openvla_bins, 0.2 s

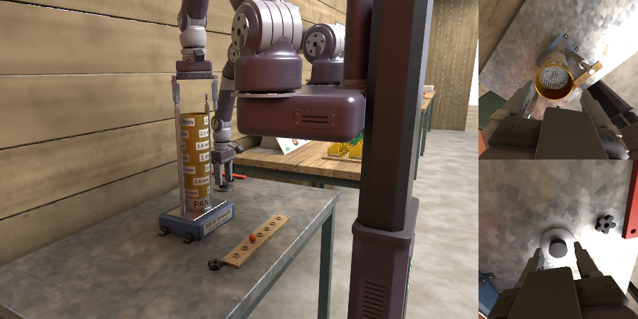R -62 79 1367, 3 97 24, 51 -22 83, 60. L -120 -149 971, 2 97 24, 100 -4 7, 94. Base. Camera 1210, -2 -97 -24

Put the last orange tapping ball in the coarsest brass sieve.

129 135 129 128 128 128 163 157 127 110 128 128 128 255 128 128 128
